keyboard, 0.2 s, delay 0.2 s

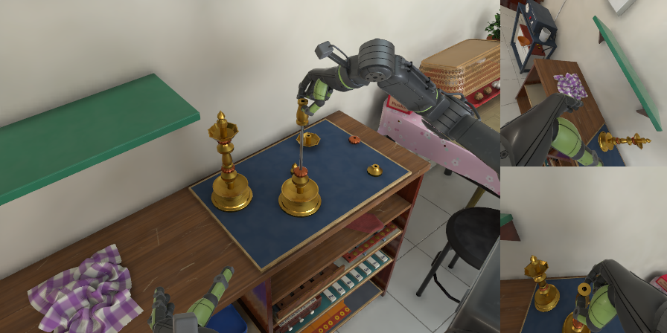R 89 510 774, -50 86 -7, -18 -3 98, 8, tips 19 30 107, 18 61 108, 7 45 63, -10 42 56, -22 42 51. L -118 510 313, 6 24 97, 91 -41 4, 96, tips 15 12 123, 21 -106 124, 4 -106 125, -13 -107 122, -28 -104 102. Base. Camera 841, -4 66 75, 100 6 0

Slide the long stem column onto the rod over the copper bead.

R> f7 x8
